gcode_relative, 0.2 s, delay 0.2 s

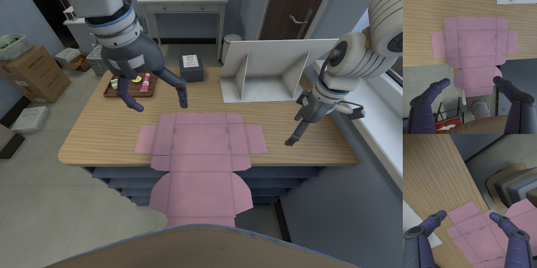R 373 -271 1026, 9 -3 -100, -85 52 -9, 83, tips 0 -54 146, 0 46 146. L 345 91 1155, 10 -13 -99, -1 -99 13, 83, tips 0 54 146, 0 -46 146. Base. Head 0 54. Camera 91 -1 1403, 58 0 -82, 0 -100 0

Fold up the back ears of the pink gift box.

T1 G91 G1 X-0.6 Y12.2 Z2.7 A-0.4 B-0.3 C14.3 S53.3
T1 M100 (thumb) 0.0 4.9 -5.1
T1 M100 (index) 0.0 -6.2 -2.2
T2 G91 G1 X0.4 Y10.9 Z-18.1 A-0.3 B0.0 C0.0 S53.8
T2 M100 (thumb) 0.0 -4.9 -5.4
T2 M100 (index) 0.0 6.4 -3.3
